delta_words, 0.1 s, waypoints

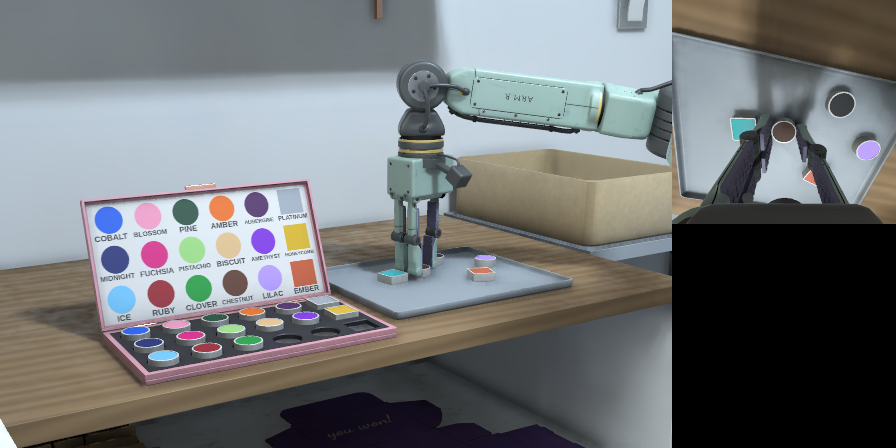R 117 316 1289, 0 100 0, 75 0 66, 31. Base. Camera 345, 0 20 98, 100 1 0

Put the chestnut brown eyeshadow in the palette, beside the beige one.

R up 4 tipaway 0 close 3 B500500500
